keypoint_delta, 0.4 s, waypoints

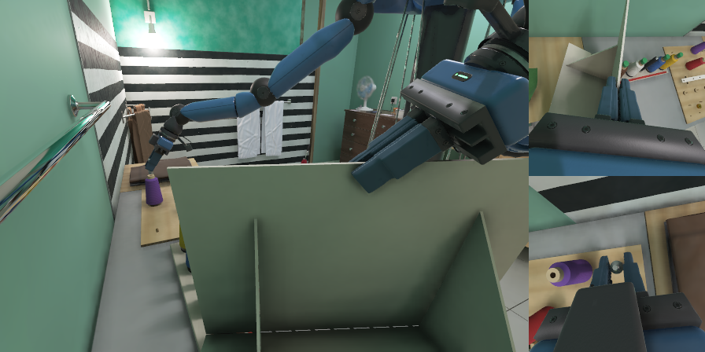R -423 324 941, -52 82 -24, -42 0 91, 22. L 105 90 252, -72 69 11, -3 -18 98, 7. Base. Camera 443, 1 36 93, 100 -2 0

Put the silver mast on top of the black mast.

R500487500493501521511501482 L500499501501501492501499506 B500500500
